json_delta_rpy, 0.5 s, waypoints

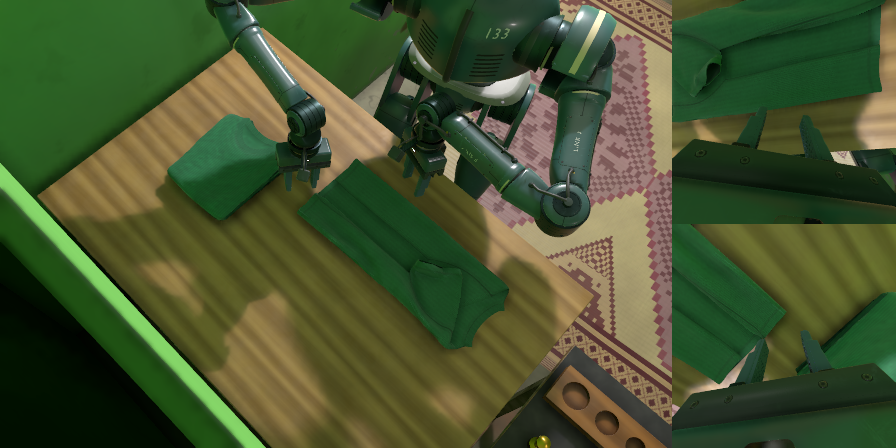R 432 -192 83, 18 2 -98, 65 -75 11, 46. L 315 29 103, 24 4 -97, -61 -77 -18, 47. Base. Camera 980 159 1304, -37 -18 -91, -48 88 3

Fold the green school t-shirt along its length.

{"right": {"position": {"x": 13.6, "y": 18.7, "z": -8.9}, "rotation": {"roll": 3.4, "pitch": 8.2, "yaw": -33.6}}, "left": {"position": {"x": -13.9, "y": -84.2, "z": -15.6}, "rotation": {"roll": -0.9, "pitch": 7.7, "yaw": 14.8}}, "base": {"forward": 0.1, "left": 0.1, "turn_left": 0.0}}
